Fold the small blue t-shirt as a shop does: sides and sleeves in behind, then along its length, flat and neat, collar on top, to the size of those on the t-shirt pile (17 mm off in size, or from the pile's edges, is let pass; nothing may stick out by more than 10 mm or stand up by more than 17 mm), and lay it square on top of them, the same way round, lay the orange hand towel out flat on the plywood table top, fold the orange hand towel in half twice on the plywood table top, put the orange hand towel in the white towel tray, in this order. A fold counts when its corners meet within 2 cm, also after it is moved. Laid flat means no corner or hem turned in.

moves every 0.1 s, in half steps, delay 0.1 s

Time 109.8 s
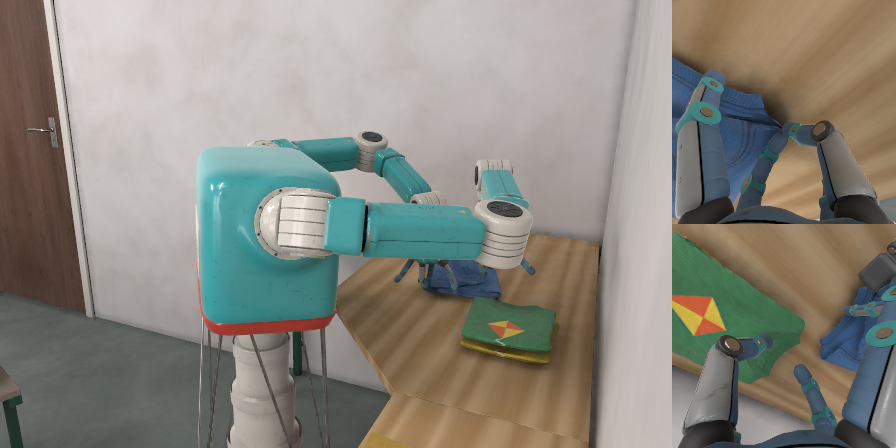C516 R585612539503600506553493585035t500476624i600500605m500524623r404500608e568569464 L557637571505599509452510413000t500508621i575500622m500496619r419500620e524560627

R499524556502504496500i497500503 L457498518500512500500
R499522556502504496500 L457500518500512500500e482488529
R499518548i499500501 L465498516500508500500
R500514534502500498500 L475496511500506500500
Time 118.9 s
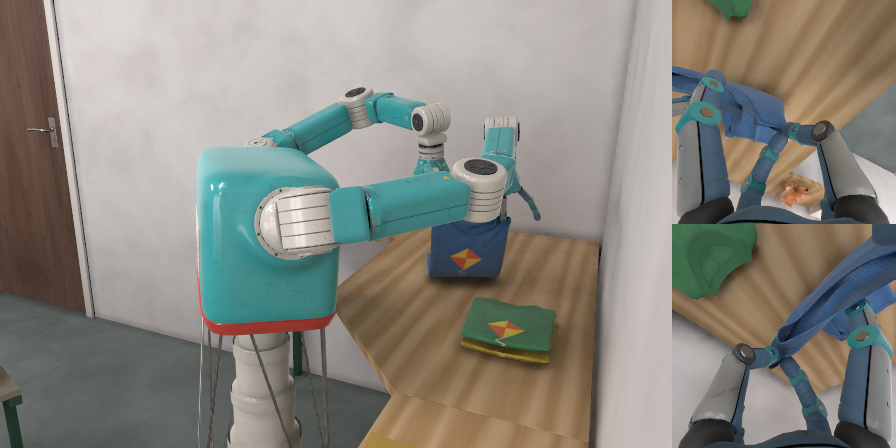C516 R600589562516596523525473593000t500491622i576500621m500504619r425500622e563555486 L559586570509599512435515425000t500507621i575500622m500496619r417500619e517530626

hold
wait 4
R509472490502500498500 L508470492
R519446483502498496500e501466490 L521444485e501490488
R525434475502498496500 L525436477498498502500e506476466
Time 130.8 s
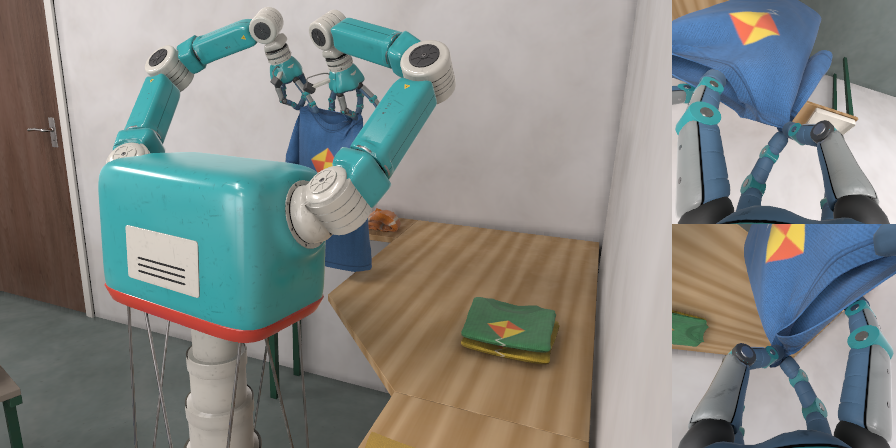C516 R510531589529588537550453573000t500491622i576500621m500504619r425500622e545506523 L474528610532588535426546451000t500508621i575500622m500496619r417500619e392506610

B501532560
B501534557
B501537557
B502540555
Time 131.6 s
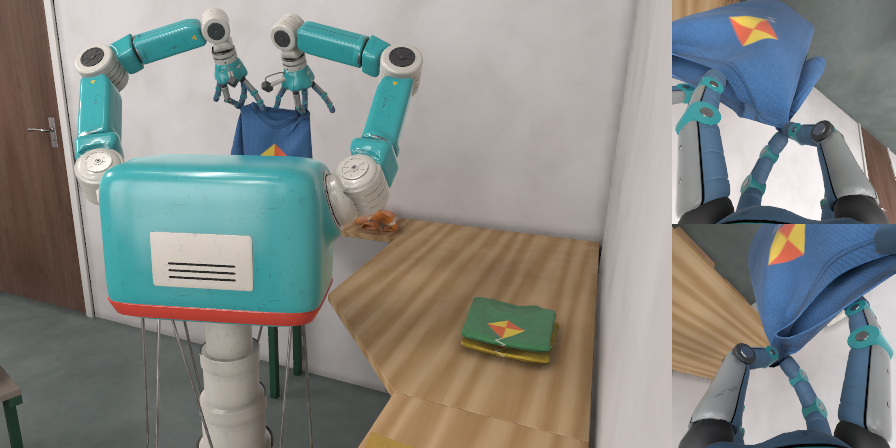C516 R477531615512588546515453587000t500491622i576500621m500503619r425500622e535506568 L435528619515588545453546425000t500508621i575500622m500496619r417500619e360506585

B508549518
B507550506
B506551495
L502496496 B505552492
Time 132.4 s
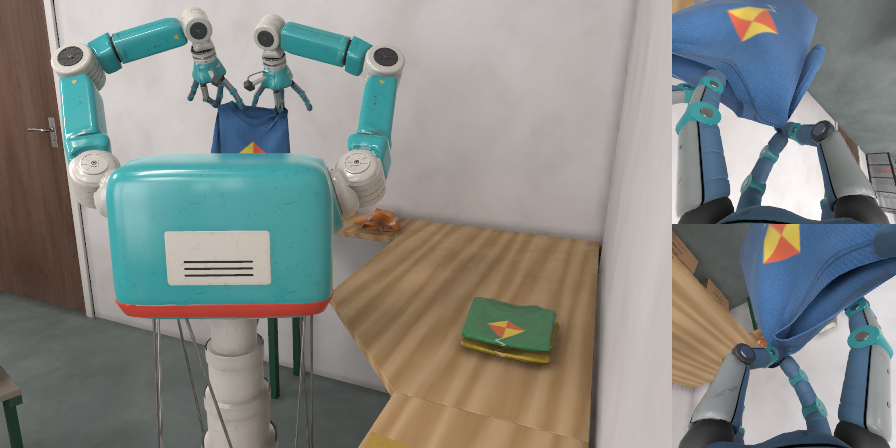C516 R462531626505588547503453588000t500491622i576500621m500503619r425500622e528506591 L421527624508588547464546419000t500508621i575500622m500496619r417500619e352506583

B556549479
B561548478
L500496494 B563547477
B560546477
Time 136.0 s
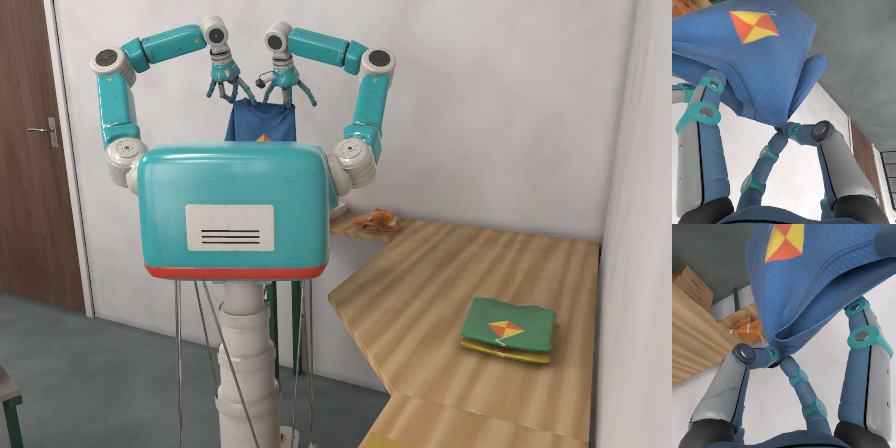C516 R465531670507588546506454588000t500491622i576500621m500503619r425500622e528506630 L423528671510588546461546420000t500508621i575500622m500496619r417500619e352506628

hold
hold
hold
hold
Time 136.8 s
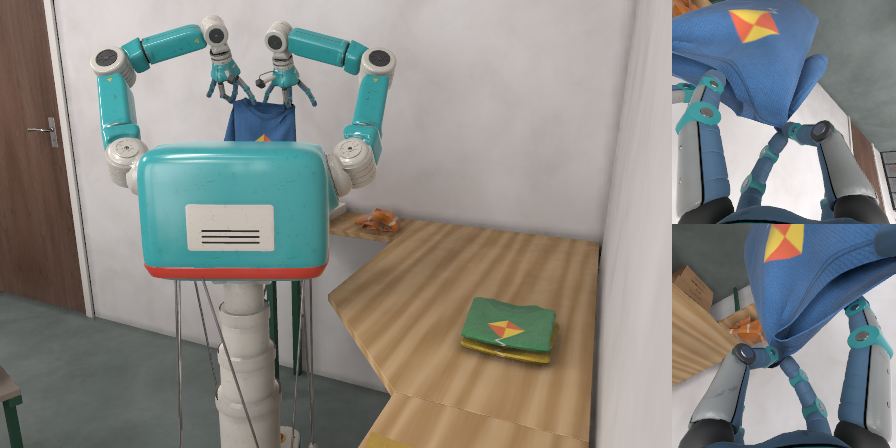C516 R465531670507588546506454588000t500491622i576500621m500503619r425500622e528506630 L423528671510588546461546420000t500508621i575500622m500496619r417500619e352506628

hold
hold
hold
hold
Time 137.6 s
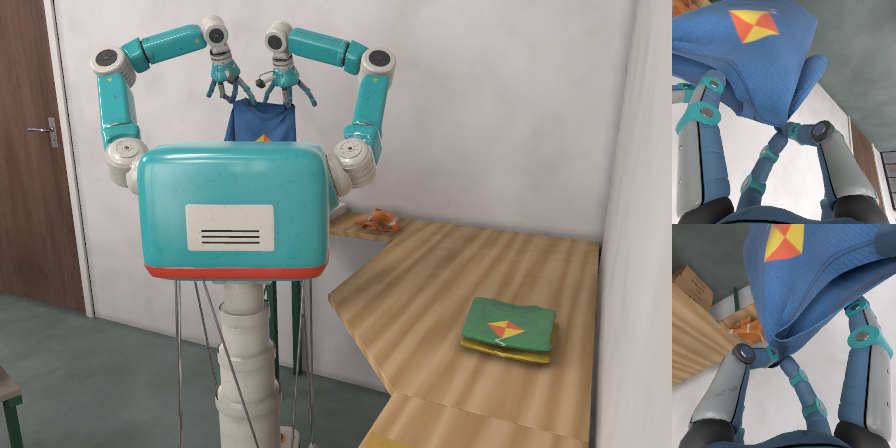C516 R465531670507588546506454588000t500491622i576500621m500503619r425500622e528506630 L423528671510588546461546420000t500508621i575500622m500496619r417500619e352506628

hold
hold
hold
B501500500
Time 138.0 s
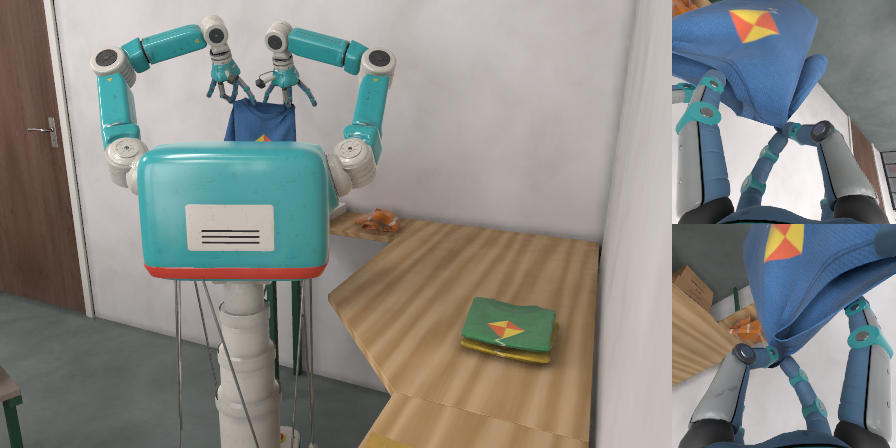C516 R465531670507588546506454588000t500491622i576500621m500503619r425500622e528506630 L423528671510588546461546420000t500508621i575500622m500496619r417500619e352506628

B510500500
B524500500
B537500500
B542500499
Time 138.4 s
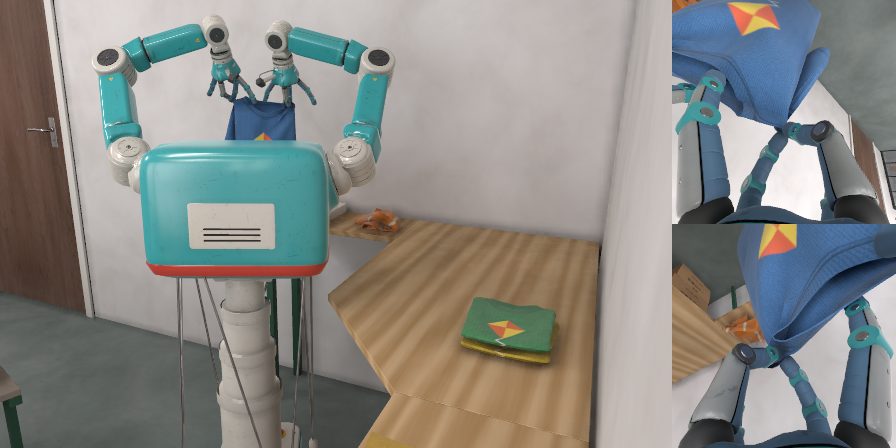C516 R465531676507588547506453588000t500491622i576500621m500503619r425500622e528506635 L423527677510588546461546420000t500508621i575500622m500496619r417500619e352506633

B538500498
B527500497
hold
B503500494
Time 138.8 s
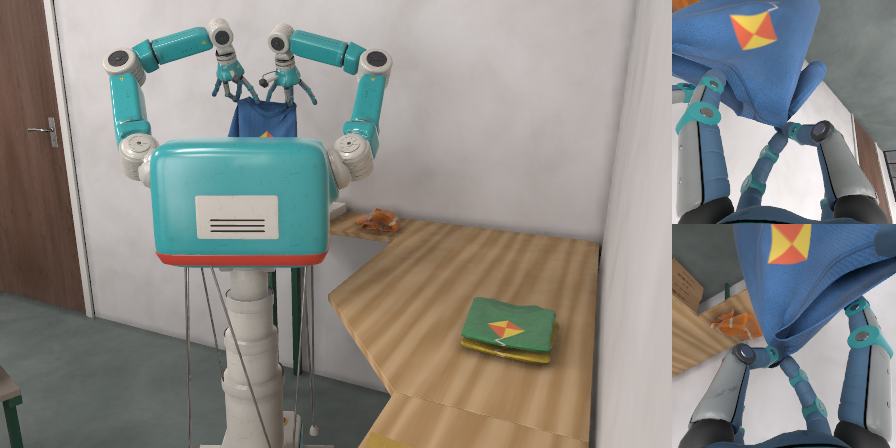C516 R465532692507589546506454588000t500491622i576500621m500503619r425500622e528506651 L423528692510588546461546420000t500508621i575500622m500496619r417500619e352506649

B502499490
B503499483
B503499477
R502498498 B503498471
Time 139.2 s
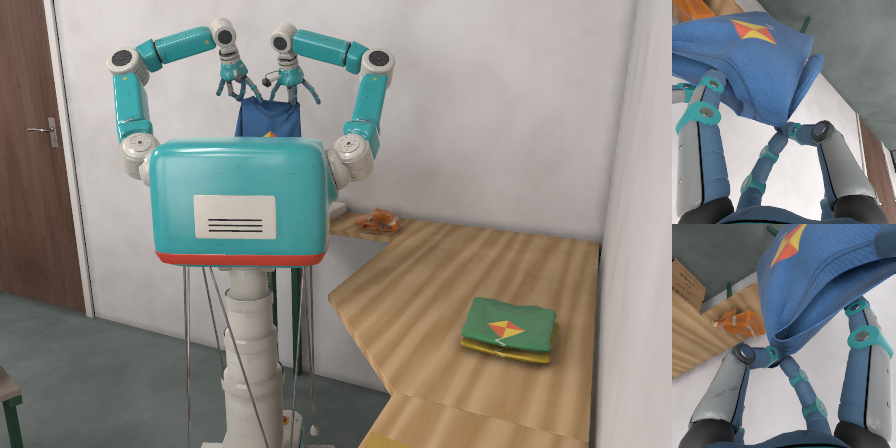C516 R468531692509589546509454588000t500491622i576500621m500503619r425500622e530506649 L427528693512588545458546422000t500508621i575500622m500496619r417500619e354506652

B504497466
L502496496 B504495461
B505494457
B506493451
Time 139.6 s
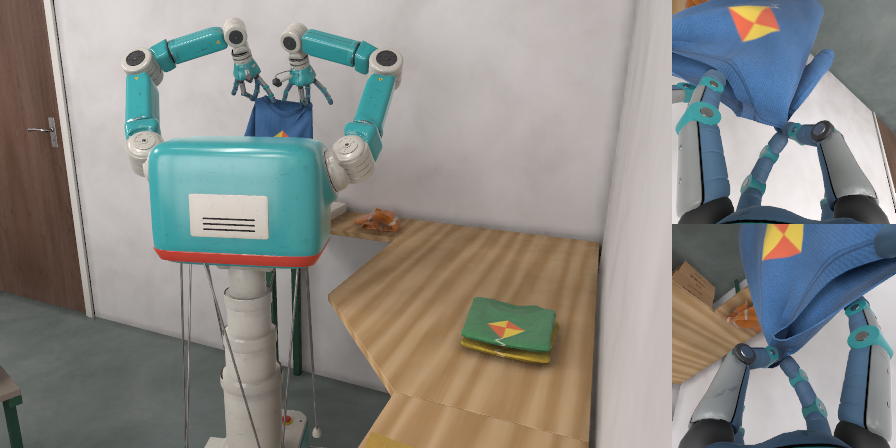C516 R479531690514588545519453586000t500491622i576500621m500503619r425500622e535506642 L438528696517588544450546427000t500508621i575500622m500496619r417500619e360506663

B507491449
R502498500 B508489448
B508487444
B508485443
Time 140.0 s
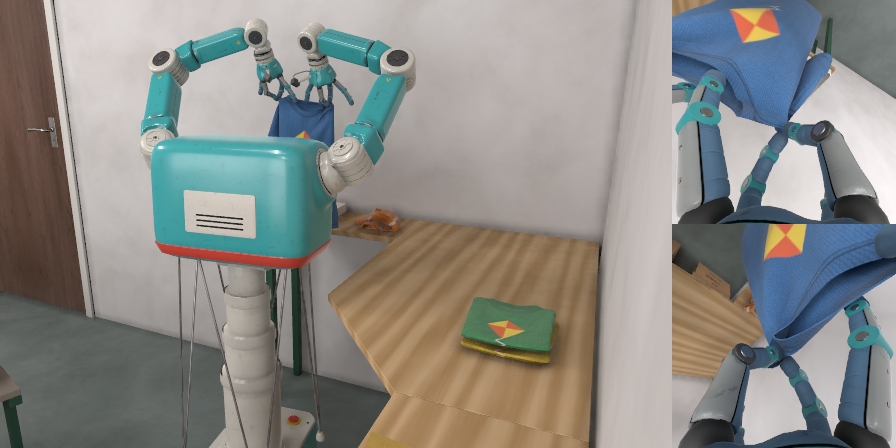C516 R497531685522588541535453581000t500491622i576500621m500503619r425500622e543506628 L458528699525588540437546438000t500508621i575500622m500496619r417500619e374506681

L502498500 B507483442
B507480442
B508478439
B509475438
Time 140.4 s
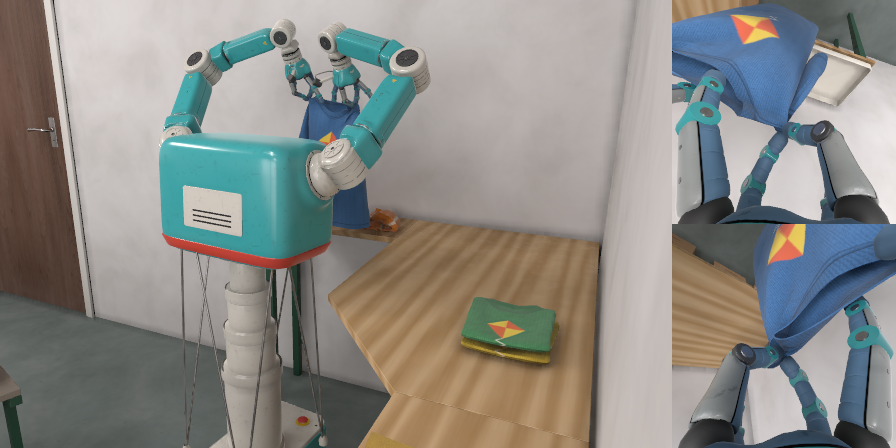C516 R517531676531588535553453571000t500491622i576500621m500503619r425500622e548506610 L482528698533588533424546454000t500508621i575500622m500496619r417500619e396506699

R502498498 B510473438
B511470438
B512467437
B514464437
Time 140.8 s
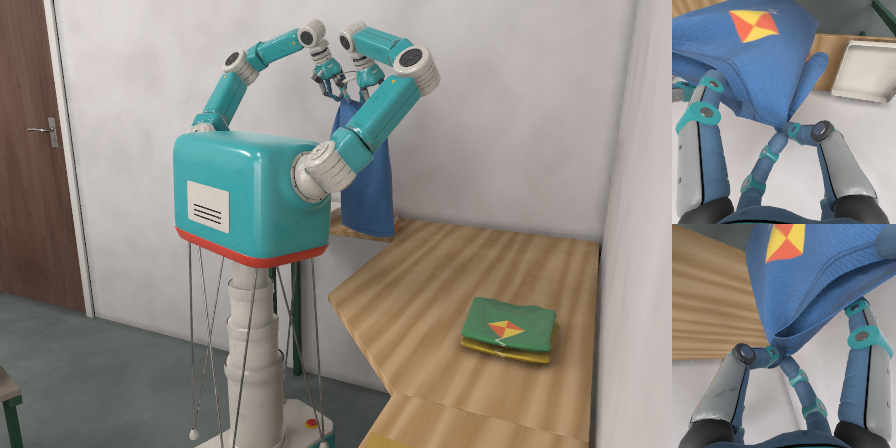C516 R537531658539588525570453554000t500491622i576500621m500503619r425500622e549506584 L510528690541588523414546476000t500508621i575500622m500496619r417500619e431506715

L500498498 B516462436
B517460437
B516458437
B516456440
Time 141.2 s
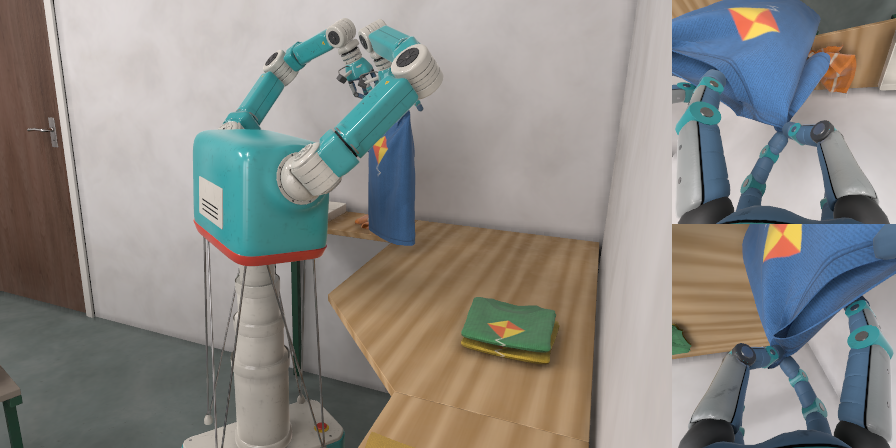C516 R552531639544588515582454534000t500491622i576500621m500503619r425500622e545506564 L534528676545588512411546499000t500508621i575500622m500496619r417500619e464506720

B515453444
B514451445
B513449447
Lm500527476 B513447451
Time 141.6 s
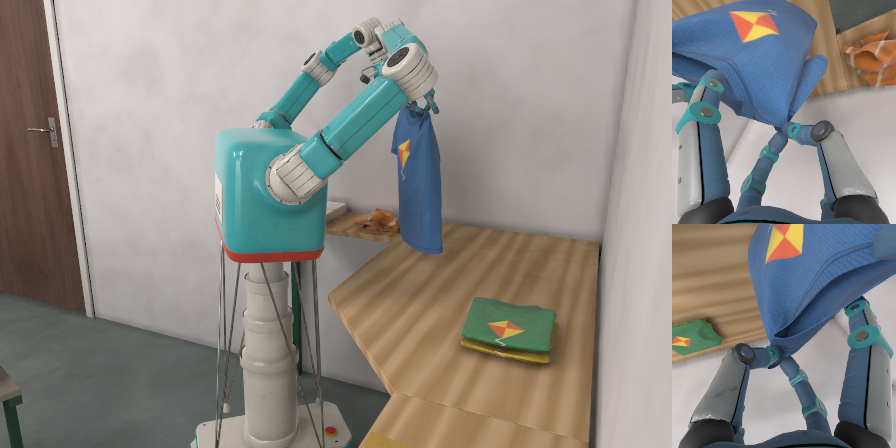C516 R561531622546588506587454518000t500491622i576500621m500503619r425500622e540506552 L550528662547588503413546516000t500508621i575500622m500496619r417500619e487506720

B512444456
B511443459
B510441464
B509439469
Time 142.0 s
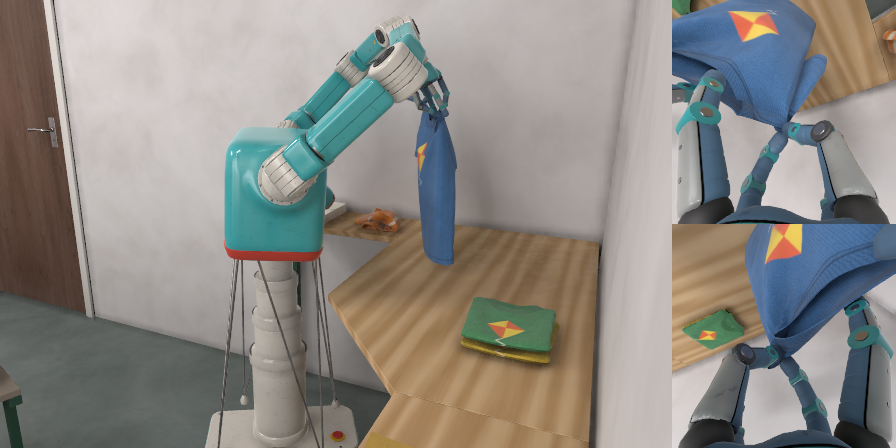C516 R567531604547588497589453500000t500491622i576500621m500503619r425500622e532506539 L564528645547588493418546533000t500508621i575500622m500496619r417500619e514506714

R500498500 B508437473
B506435479
B505434486
B504432491
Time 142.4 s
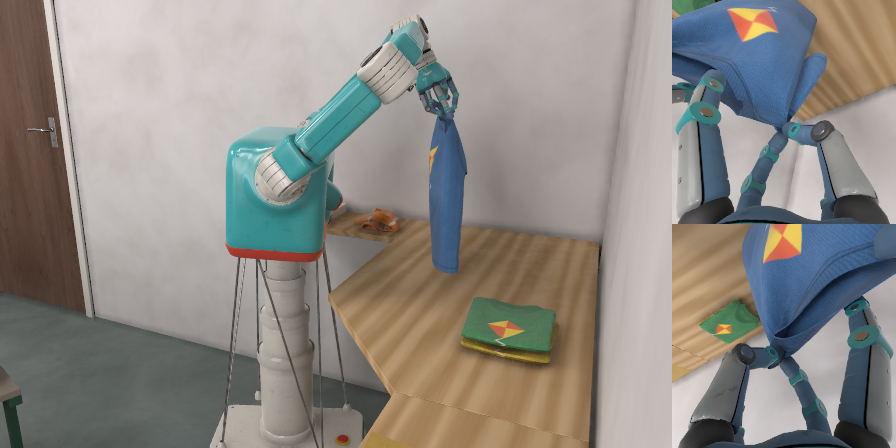C516 R570532589545589490588454487000t500491622i576500621m500503619r425500622e525506529 L573528631545588487423546545000t500508621i575500622m500496619r417500619e536506705

B503431496
B501430503
R498496502 L496496502 B500429509
B498428513
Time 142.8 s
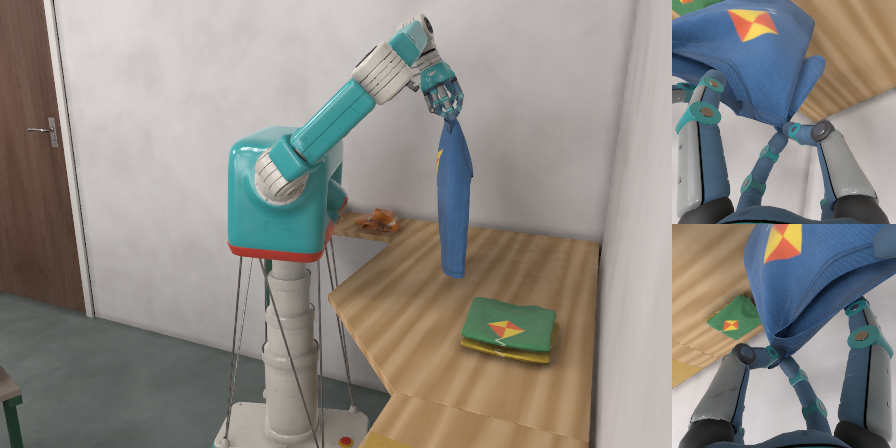C516 R571532585545589488587454483000t500491622i576500621m500503619r425500622e522506527 L576528626544588484425546549000t500508621i575500622m500496619r417500619e542506702

hold
L498496504
hold
R498498492
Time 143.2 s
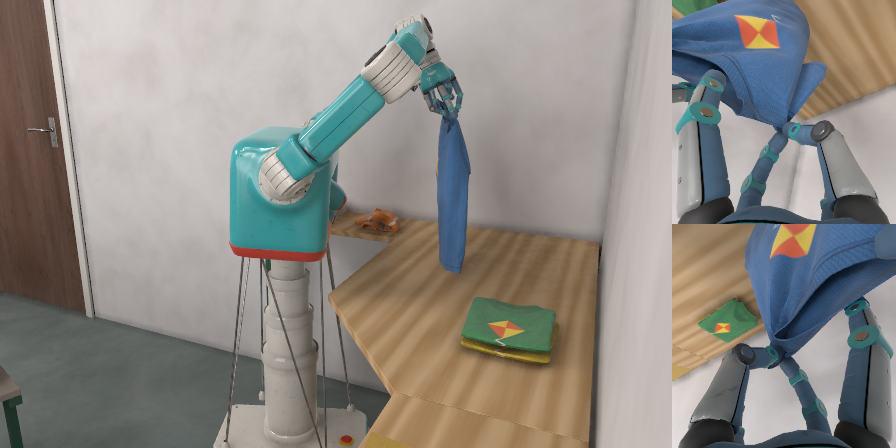C516 R571531589545588489588453487000t500491622i576500621m500503619r425500622e526506529 L575528630545588486424546545000t500508621i575500622m500496619r417500619e539506705

hold
hold
hold
R494496506
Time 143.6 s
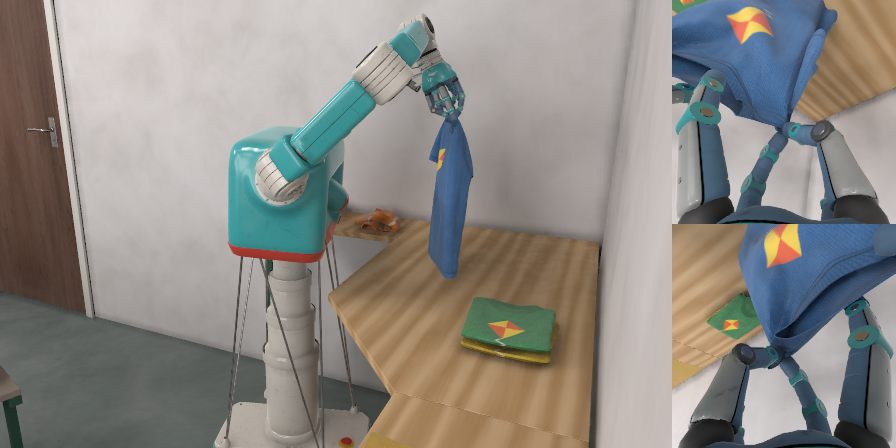C516 R572532586545589488587454484000t500491622i576500621m500503619r425500622e522506526 L577528627544588485425546547000t500508621i575500622m500496619r417500619e544506701

hold
R498498496 L498498496 B500500500
hold
R504500508 L500496508
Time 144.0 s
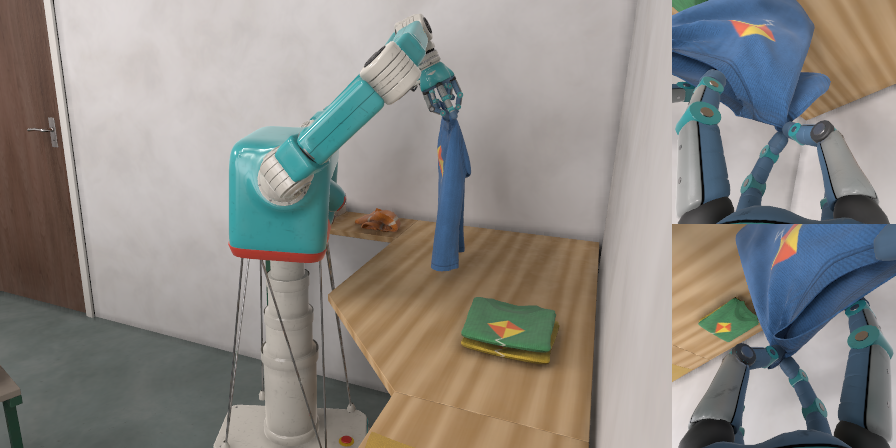C516 R573532592546588491588454490000t500491622i576500621m500503619r425500622e530507530 L575527633546588488422546543000t500508621i575500622m500496619r417500619e536506707

R498498500 L504500500
hold
hold
R502498504
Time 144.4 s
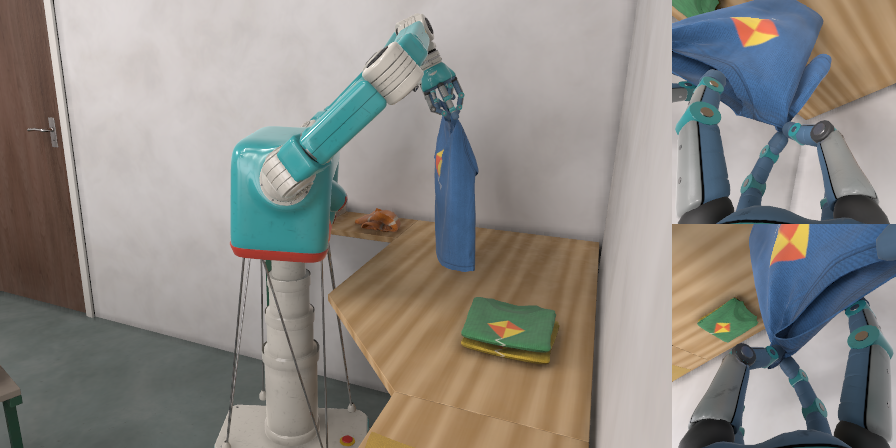C516 R572531590546588491588453489000t500491622i576500621m500503619r425500622e529506530 L575527632545588487423546544000t500508621i575500622m500496619r417500619e537506706

hold
hold
L494496502
hold
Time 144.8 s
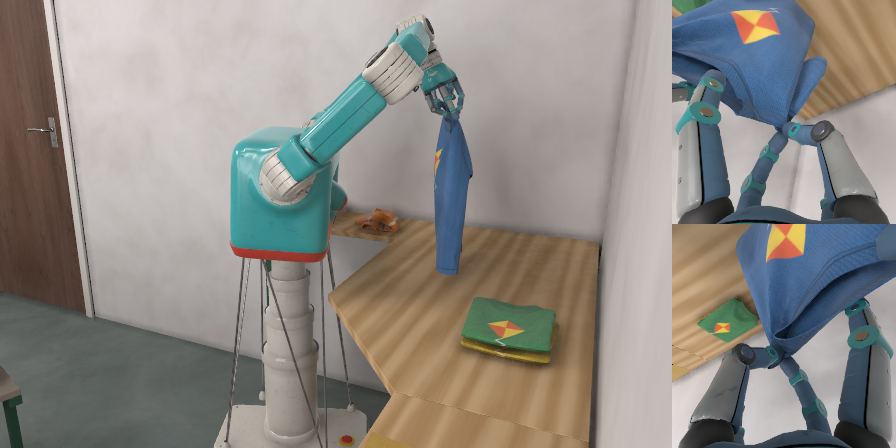C516 R572532591546588490588454489000t500491622i576500621m500503619r425500622e528507530 L575528632545588487423546544000t500508621i575500622m500496619r417500619e537506706

hold
hold
hold
R498496502
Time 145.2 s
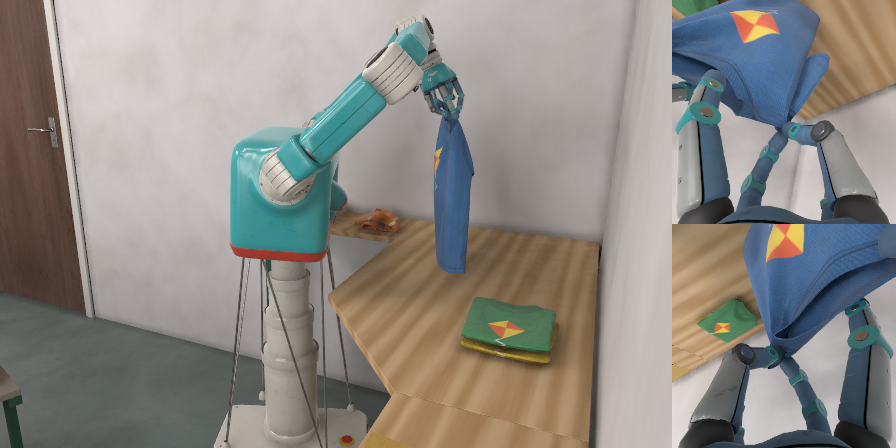C516 R572532591546588490588454489000t500491622i576500621m500503619r425500622e528507530 L575528632545588487423546544000t500508621i575500622m500496619r417500619e537506706

hold
hold
hold
hold
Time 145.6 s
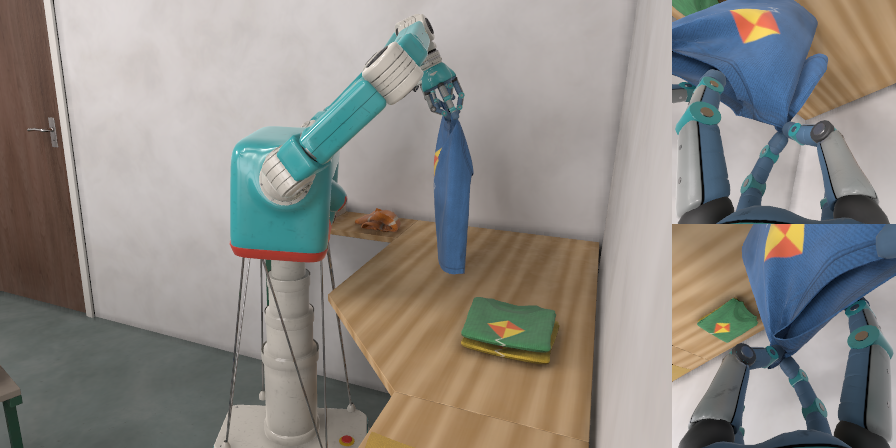C516 R572532591546588490588454489000t500491622i576500621m500503619r425500622e528506530 L575528632545588487423546544000t500508621i575500622m500496619r417500619e537506706

hold
hold
hold
hold
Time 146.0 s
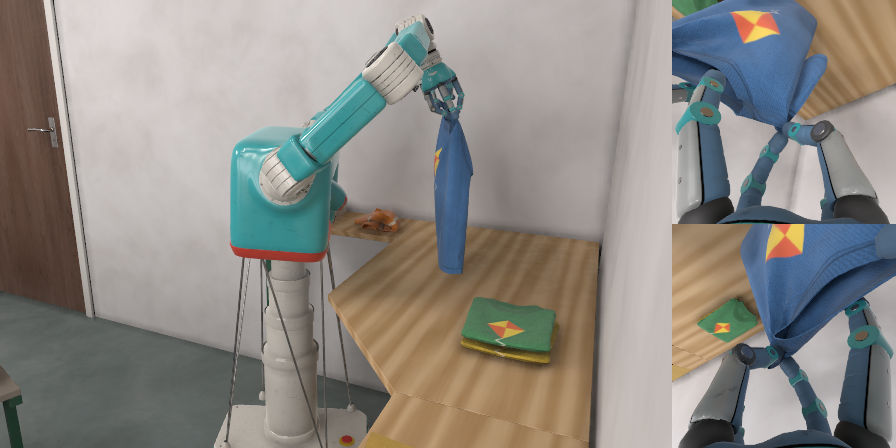C516 R572532591546588490588454489000t500491622i576500621m500503619r425500622e528506530 L575528632545588487423546544000t500508621i575500622m500496619r417500619e537506706

hold
hold
hold
hold
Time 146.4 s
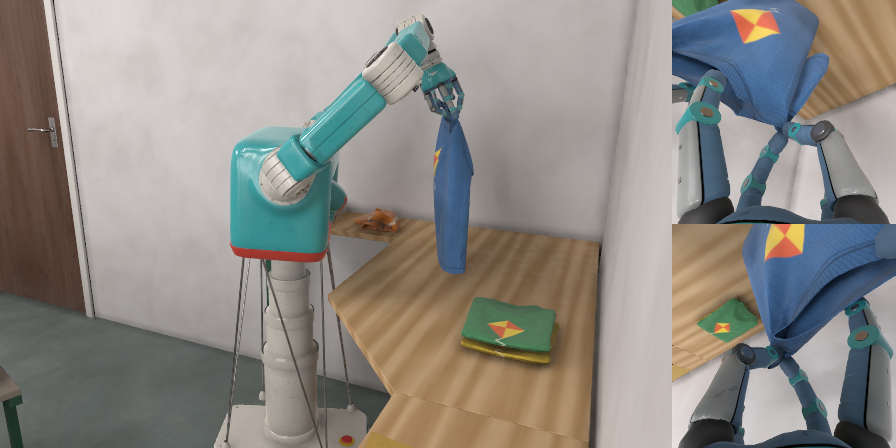C516 R572532591546588490588454489000t500491622i576500621m500503619r425500622e528506530 L575528632545588487423546544000t500508621i575500622m500496619r417500619e537506706

hold
hold
hold
hold
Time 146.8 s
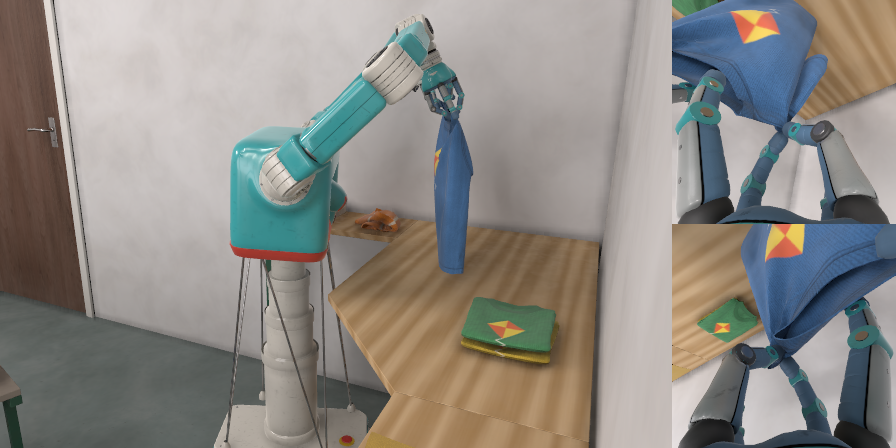C516 R572532591546588490588454489000t500491622i576500621m500503619r425500622e528506530 L575528632545588487423546544000t500508621i575500622m500496619r417500619e537506706

hold
hold
hold
hold
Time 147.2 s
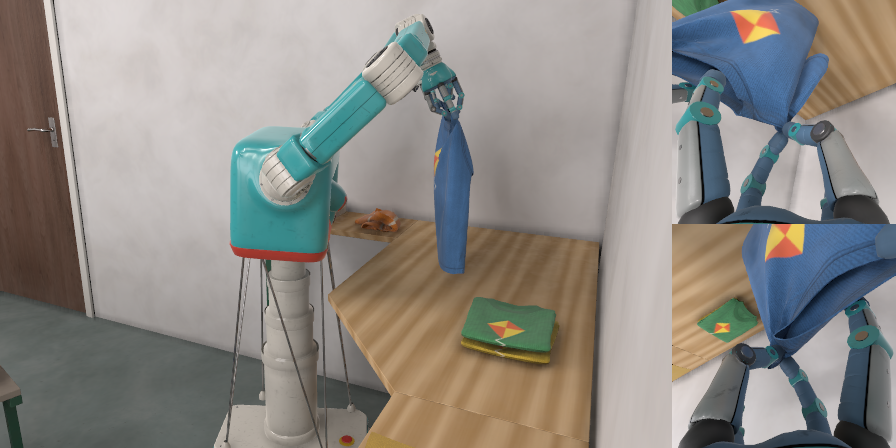C516 R572532591546588490588454489000t500491622i576500621m500503619r425500622e528506530 L575528632545588487423546544000t500508621i575500622m500496619r417500619e537506706

R498498502 L498496502 B504499500
B513499500
B521499501
R504500498 B519499506
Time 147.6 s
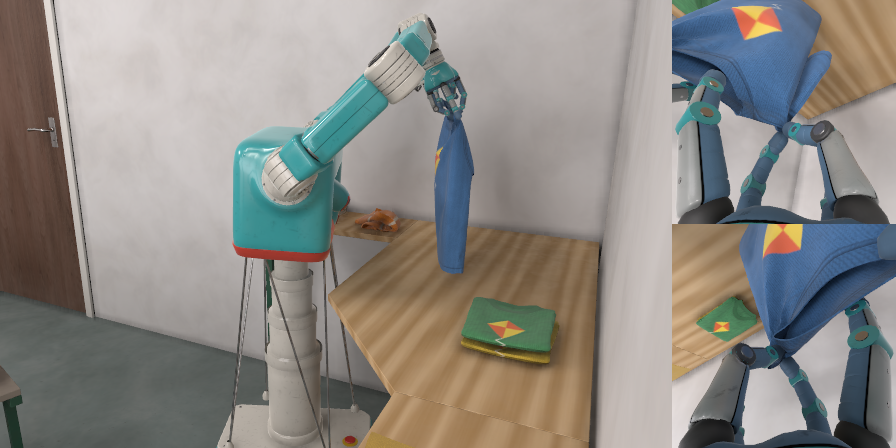C516 R575531590546588490588453488000t500491622i576500621m500503619r425500622e530506529 L578527631545588487423546544000t500508621i575500622m500496619r417500619e540506705

hold
hold
hold
hold
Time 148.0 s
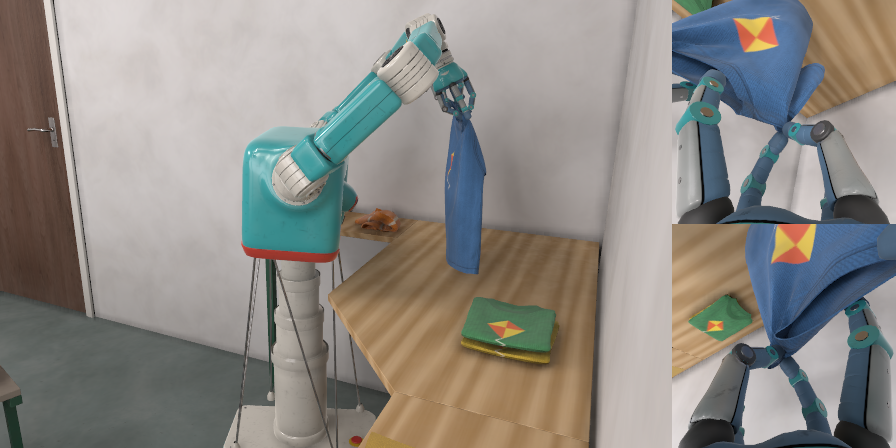C516 R579531591546588491588453489000t500491622i576500621m500503619r425500622e536506529 L581527632546588487423546543000t500508621i575500622m500496619r417500619e544506705

hold
hold
hold
hold
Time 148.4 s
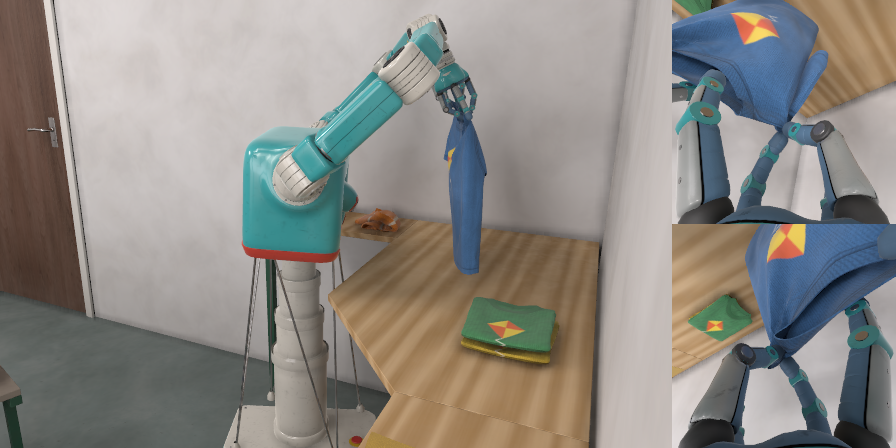C516 R580532591546588491588454489000t500491622i576500621m500503619r425500622e536507529 L582528632545588487422546543000t500508621i575500622m500496619r417500619e544506705

hold
hold
B500500500
hold
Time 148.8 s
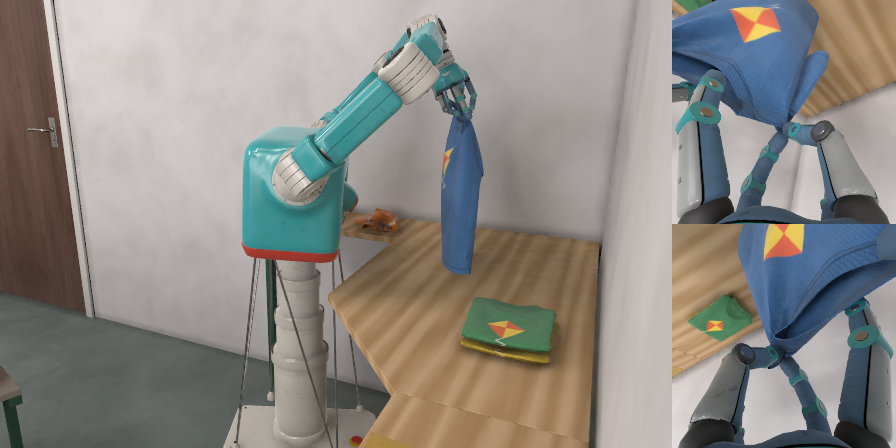C516 R580532591546588491588454489000t500491622i576500621m500503619r425500622e536506529 L582528632545588487422546543000t500508621i575500622m500496619r417500619e544506705

hold
hold
hold
hold
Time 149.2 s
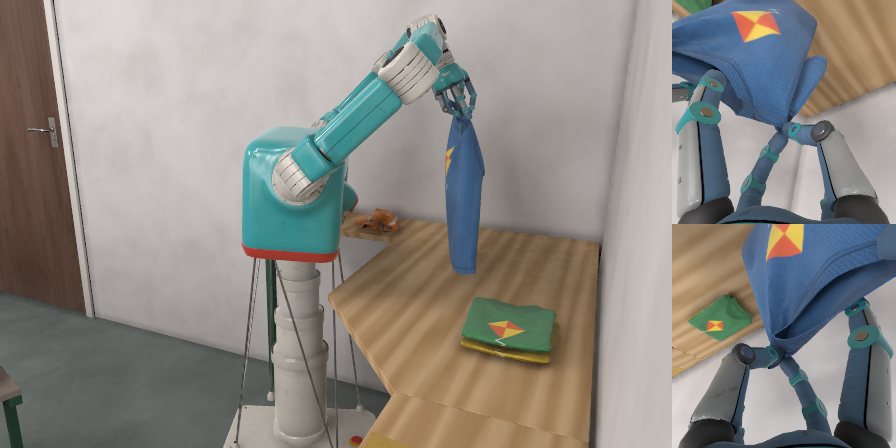C516 R580532591546588491588454489000t500491622i576500621m500503619r425500622e536506529 L582528632545588487422546543000t500508621i575500622m500496619r417500619e544506705

hold
hold
hold
hold
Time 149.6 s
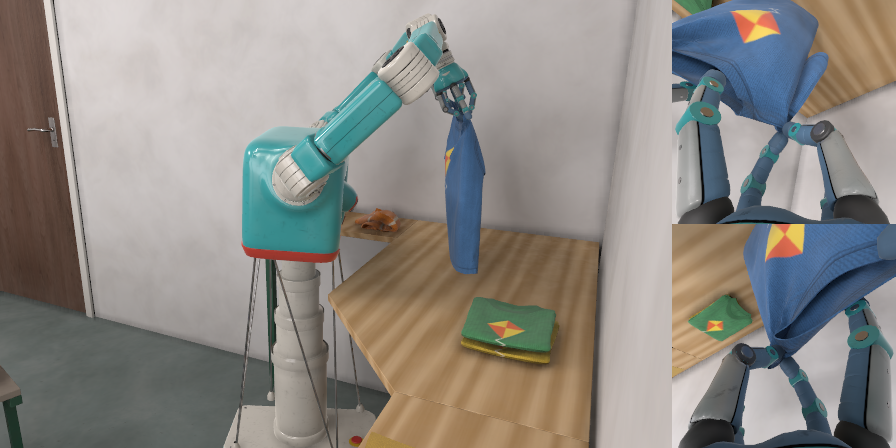C516 R580532591546588491588454489000t500491622i576500621m500503619r425500622e536506529 L582528632545588487422546543000t500508621i575500622m500496619r417500619e544506705

hold
hold
hold
hold
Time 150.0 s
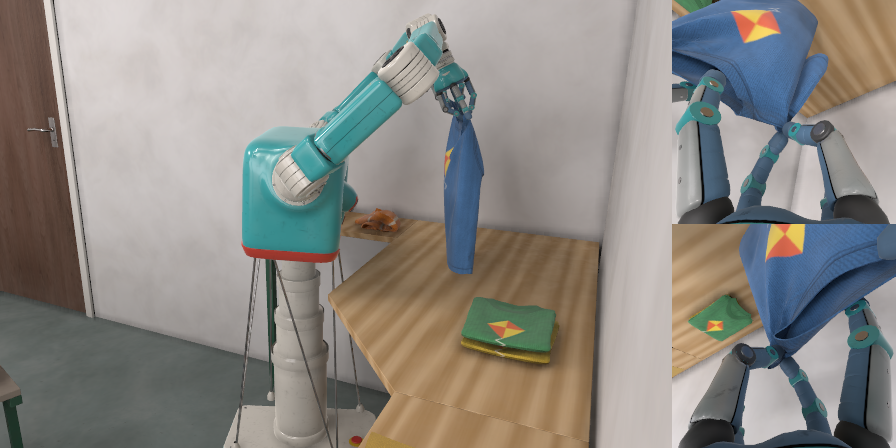C516 R580532591546588491588454489000t500491622i576500621m500503619r425500622e536506529 L582528632545588487422546543000t500508621i575500622m500496619r417500619e544506705

hold
hold
hold
hold
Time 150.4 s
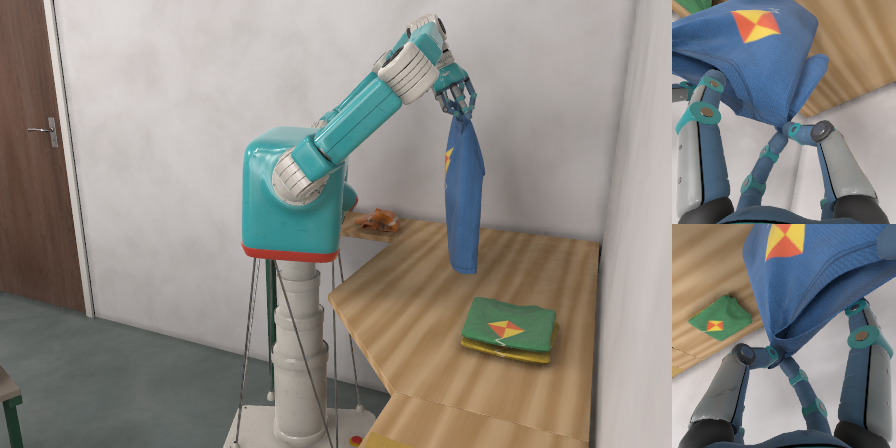C516 R580532591546588491588454489000t500491622i576500621m500503619r425500622e536506529 L582528632545588487422546543000t500508621i575500622m500496619r417500619e544506705

hold
hold
hold
hold
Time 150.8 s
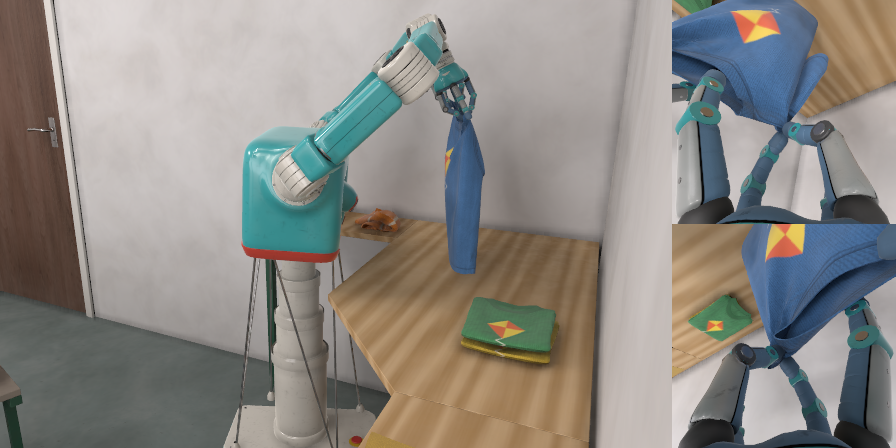C516 R580532591546588491588454489000t500491622i576500621m500503619r425500622e536506529 L582528632545588487422546543000t500508621i575500622m500496619r417500619e544506705

hold
hold
hold
hold
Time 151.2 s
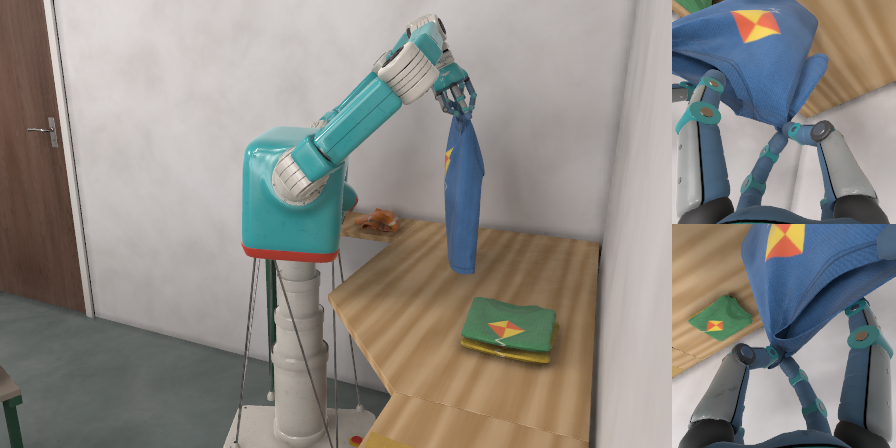C516 R580532591546588491588454489000t500491622i576500621m500503619r425500622e536506529 L582528632545588487422546543000t500508621i575500622m500496619r417500619e544506705

hold
hold
R514498499500500498500 L514498499500502498500
R532498498 L534498498
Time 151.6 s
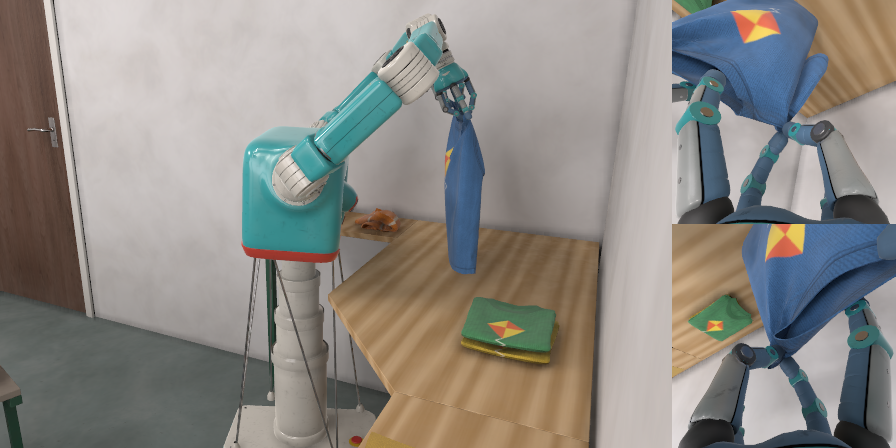C516 R581532591546588491588453489000t500491622i576500621m500503619r425500622e536507530 L583527632546588487423546544000t500508621i575500622m500496619r417500619e544506705

R554500495500502496500 L554500497498504498500
R568500494502502494500 L568500496496506496500
R570500494502502492500 L572502496498506494500
R568500494500502492500 L570502494498506492500
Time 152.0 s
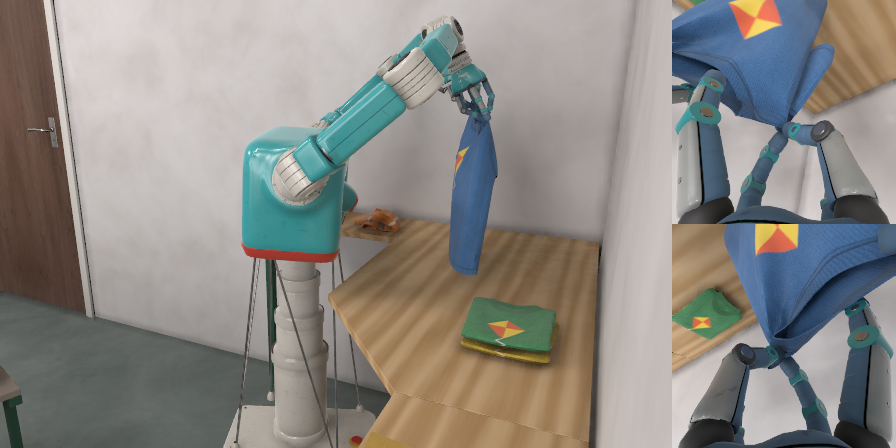C516 R595532590549587491586450487000t500491622i576500621m500503619r425500622e540510532 L597528631547587484426549546000t500508621i575500622m500496619r417500619e548510702

R568502494500502492500 L568502496498506494500
R566502496500502492500 L566504496498504494500
R566502496500500492500e513510523 L566506496498504494500
R564504494498500494500 L564506496496504492500
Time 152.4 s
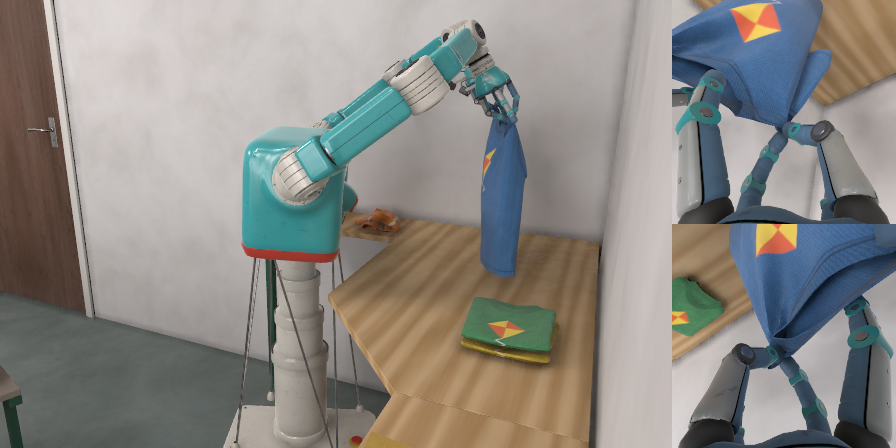C516 R608533589553585491583447486000t500491622i576500621m500503619r425500622e543513536 L611529630550585482429552548000t500508621i575500622m500496619r417500619e552513699

R564506494498500492500 L564508496496502492500
R566510496500500492500 L568512498498502492500
R568518494500500492500 L570520496498502494500
R570526494498500492500 L570526496498502492500
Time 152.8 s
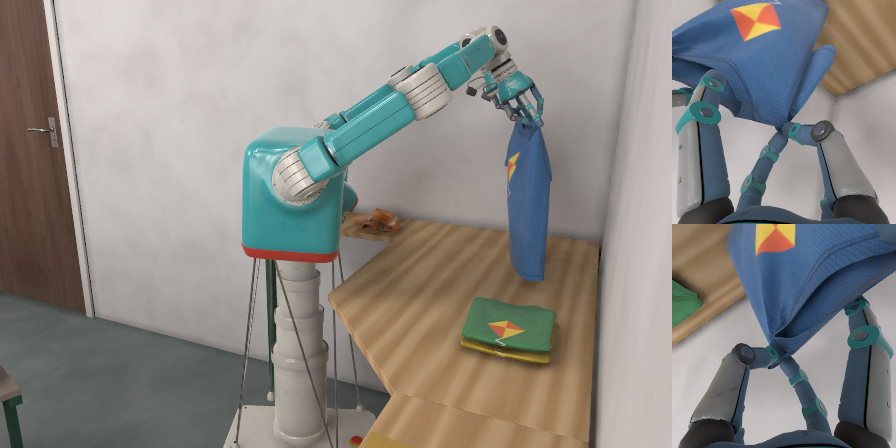C516 R625536587557581491580442486000t500491622i576500621m500503619r425500622e548518543 L628533629554581479433557548000t500508621i575500622m500496619r417500619e557518691

R558530497498500492500 L558530497498502492500
R542532498498500494500 L542530498498500494500
R516532499 L514532499498500498500
R490534501500500502500 L488532499500500502500
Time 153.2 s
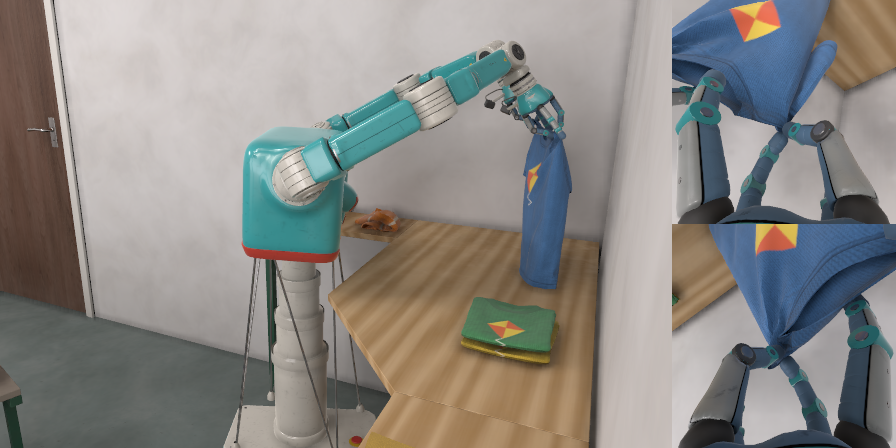C516 R635543587560579490578439487000t500491622i576500621m500503619r425500622e551522547 L638539628557579478435560548000t500508621i575500622m500496619r417500619e559523688

R466534502502500508500e498500468 L466534502504500506500
R452536503503500512500 L452536503505498510500
R442538503503500514500 L440540503505498514500e494496530
R438542502503500516500 L436542504505498516500
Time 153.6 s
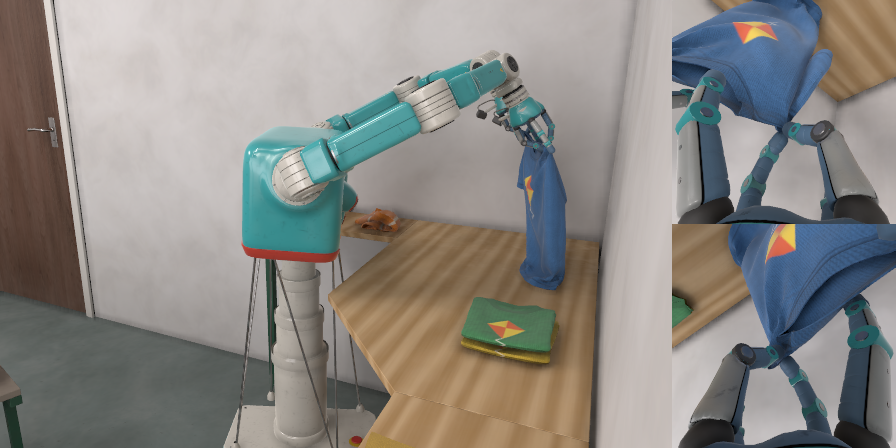C516 R626553588554584491583445486000t500491622i576500621m500503619r425500622e551524539 L629549628551584480431553549000t500508621i575500622m500496619r417500619e560524695

R432542504503500518500 L430542504505498518500
R428542506503500518500 L426540504505496518500
R422544506503500518500 L420540503505494518500
R416544505505500520500e494502468 L414544503505494518500
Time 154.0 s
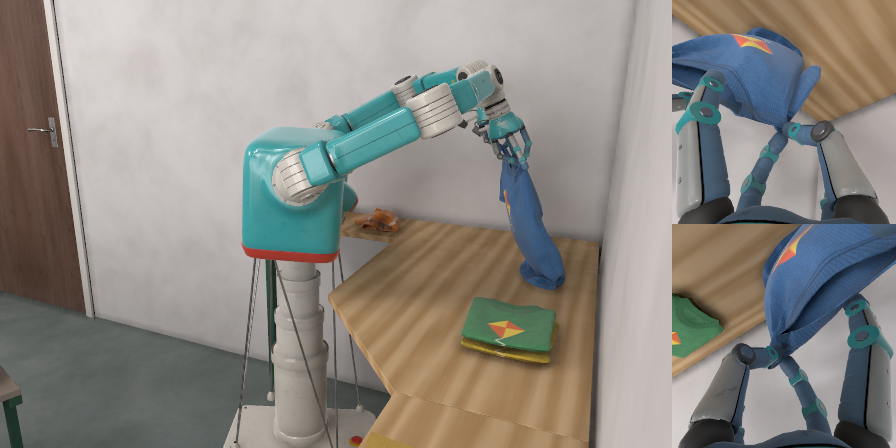C516 R611563588542590493589457486000t500491622i576500621m500503619r425500622e550526531 L613559630540590485423542548000t500508621i575500622m500496619r417500619e559524701

R413542507505500520500 L410544503507494520500
R411544507503500520500 L410544505507494520500
R414546505503500520500 L412546505505494520500
R418546505505502520500 L414546503505494518500
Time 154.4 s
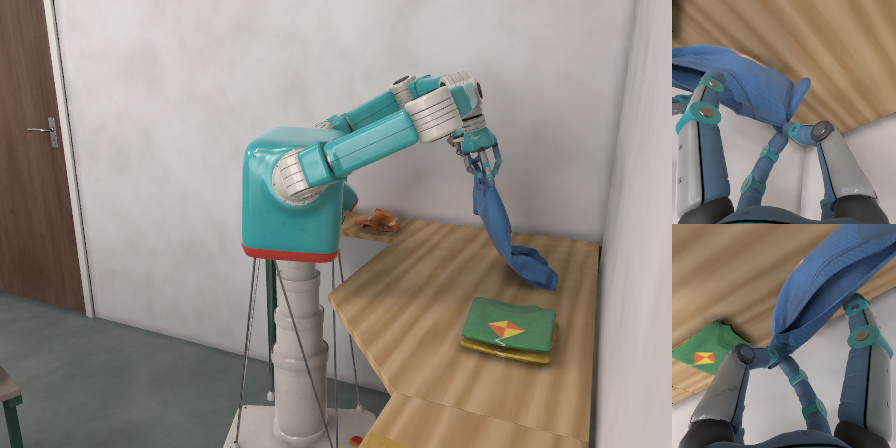C516 R594572589531595495594469485000t500491622i576500621m500503619r425500622e549526527 L596569631529595490417530547000t500508622i575500622m500497619r417500619e558525704

R420546505503502518500 L416546503505494516500e500502508
R424546506503500516500 L420548503505496516500t500477482e500502506
R428544506503500516500 L424546504503496516500
R428546506503502514500 L426548504503494514500
